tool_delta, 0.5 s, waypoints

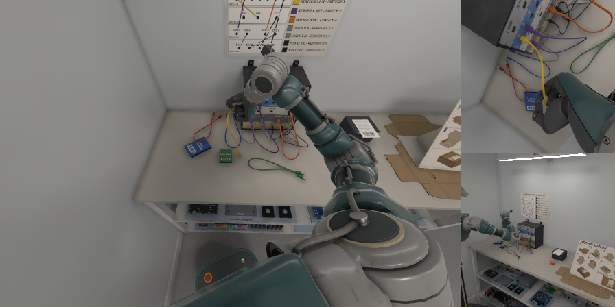R -8 374 459, -82 48 33, 55 81 19, 0, tips 17 42 107, 19 51 108, 7 45 63, -10 42 56, -22 42 51. Base. Camera 632, 0 82 57, 100 0 0

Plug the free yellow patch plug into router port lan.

R531437480502499499500t504520485i504482485m500499501r500500500l500500500 B500500500
